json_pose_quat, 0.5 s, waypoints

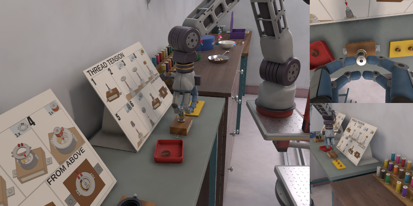R 729 331 73, -1 0 -100, -32 -95 1, 20, tips 18 -18 131, 18 18 131, -18 10 128, -18 -9 128. Base. Camera 730 1150 484, 12 -90 -41, -99 -10 -7
{"arm": {"position": [0.729, 0.331, 0.073], "rotation": [0.003, 0.987, -0.164, -0.003], "gripper": 0.020, "thumb": [0.018, -0.018, 0.131], "index": [0.018, 0.018, 0.131], "middle": [-0.018, 0.010, 0.128], "ring": [-0.018, -0.009, 0.128]}, "base": [0.000, 0.000, 0.000]}

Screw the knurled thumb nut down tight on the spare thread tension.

{"arm": {"position": [0.733, 0.312, 0.073], "rotation": [0.000, 0.926, 0.378, -0.003], "gripper": 0.025, "thumb": [0.018, -0.020, 0.130], "index": [0.018, 0.020, 0.130], "middle": [-0.018, 0.018, 0.129], "ring": [-0.018, -0.018, 0.129]}}
